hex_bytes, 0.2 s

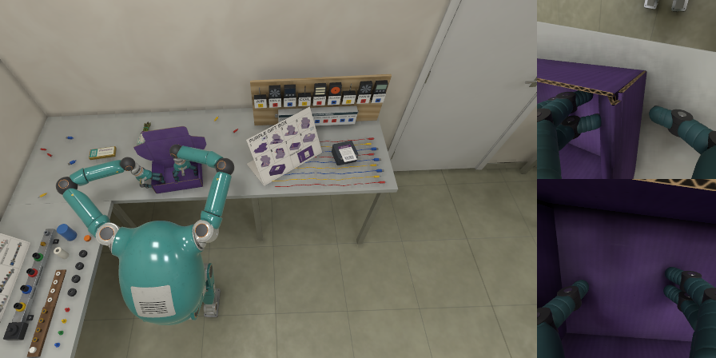R -535 1627 1102, -1 100 -1, -95 -1 -32, 87, tips 0 -53 145, 12 52 147, -12 52 147. L -694 1613 1037, 34 94 4, -93 34 -15, 55, tips 0 33 131, 12 -46 146, -12 -33 131. Base. Camera 1646, -3 83 55, 100 4 0

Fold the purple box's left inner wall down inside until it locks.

8008008008008008006DD8008008008008008008007F28037FF81B7F78837F8805D068007617BC8008AF7E780086E7CE800800800
